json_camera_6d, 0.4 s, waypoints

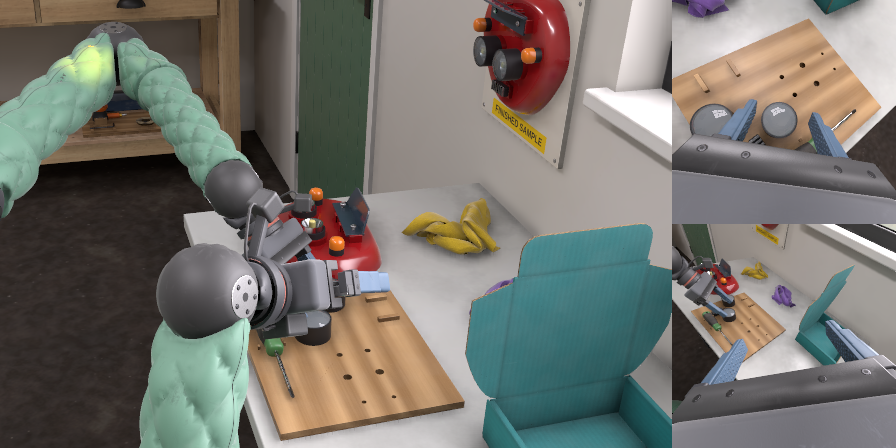R -5 71 967, 52 5 86, 85 -17 -50, 110. L -37 118 1378, 57 82 7, -47 40 -79, 73. Camera 1608, 4 -88 -47
{"right": {"position": [-0.005, 0.071, 0.967], "rotation": [-0.122, -0.984, 0.130, 0.848, -0.171, -0.501], "gripper": 0.110}, "left": {"position": [-0.037, 0.118, 1.378], "rotation": [0.672, -0.415, -0.614, -0.474, 0.397, -0.786], "gripper": 0.073}}

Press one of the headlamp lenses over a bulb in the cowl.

{"right": {"position": [-0.005, 0.071, 0.967], "rotation": [-0.122, -0.984, 0.130, 0.848, -0.171, -0.501], "gripper": 0.110}, "left": {"position": [-0.036, 0.151, 1.396], "rotation": [0.672, -0.409, -0.617, -0.474, 0.403, -0.783], "gripper": 0.074}}
